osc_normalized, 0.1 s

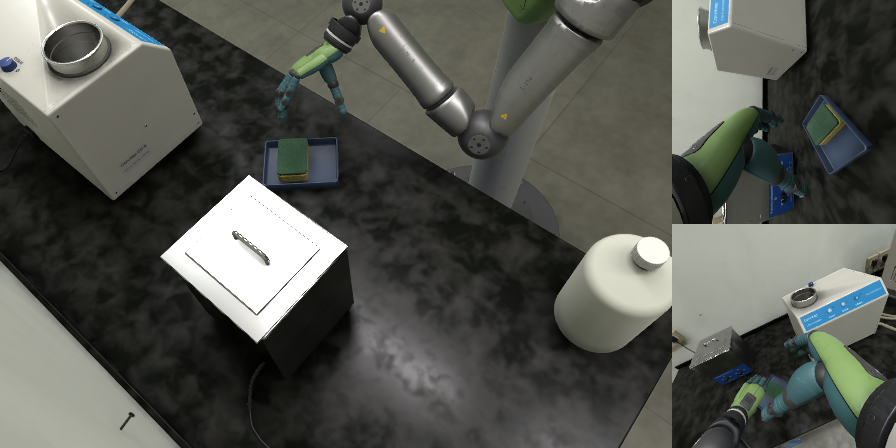R 548 -100 405, -6 81 -59, 100 2 -8, 96, tips 15 -12 123, 21 106 124, 4 106 125, -13 107 122, -28 104 102. L 533 98 157, 15 55 -82, -97 25 -1, 96, tips 15 12 123, 21 -106 124, 4 -106 125, -13 -107 122, -28 -105 102. Camera 615 850 1000, -6 -50 -86, -96 25 -8

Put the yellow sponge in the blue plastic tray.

done
